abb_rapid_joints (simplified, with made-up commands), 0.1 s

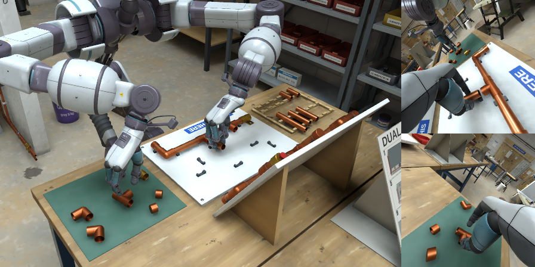R joints 144 55 -112 104 68 -102 125, 763 -402 870, 0 1 -100, 19 -98 -1, 20, tips 21 29 153, 22 86 155, 9 54 93. L joints 134 36 -101 100 108 -46 -33, 751 -28 847, 13 0 -99, -5 100 -1, 5, tips 22 -42 153, 24 -78 155, 9 -56 79. Torso joints 273. Base. Camera 1481 -783 1607, -61 55 -57, 65 76 4
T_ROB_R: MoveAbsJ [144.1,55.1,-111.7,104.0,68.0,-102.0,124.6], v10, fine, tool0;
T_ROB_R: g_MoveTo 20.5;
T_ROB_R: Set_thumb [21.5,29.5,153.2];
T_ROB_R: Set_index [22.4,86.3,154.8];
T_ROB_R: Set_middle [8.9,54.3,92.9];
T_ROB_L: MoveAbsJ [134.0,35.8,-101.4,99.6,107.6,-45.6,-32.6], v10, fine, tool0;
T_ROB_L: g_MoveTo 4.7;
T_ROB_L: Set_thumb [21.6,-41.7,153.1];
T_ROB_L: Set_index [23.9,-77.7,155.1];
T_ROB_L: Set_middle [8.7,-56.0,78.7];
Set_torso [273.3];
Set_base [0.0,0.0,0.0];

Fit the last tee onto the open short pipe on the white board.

T_ROB_R: MoveAbsJ [143.3,54.3,-111.5,101.7,67.9,-101.6,124.3], v100, fine, tool0;
T_ROB_R: g_MoveTo 20.9;
T_ROB_R: Set_thumb [21.5,29.3,153.6];
T_ROB_R: Set_index [22.4,86.2,154.7];
T_ROB_R: Set_middle [8.9,54.3,93.0];
T_ROB_L: MoveAbsJ [134.3,36.0,-102.4,101.0,105.1,-43.9,-30.1], v60, fine, tool0;
T_ROB_L: g_MoveTo 0.0;
T_ROB_L: Set_thumb [24.1,-59.3,148.1];
T_ROB_L: Set_index [25.7,-60.9,149.7];
T_ROB_L: Set_middle [8.7,-56.1,78.8];
Set_base [0.0,0.2,0.0];
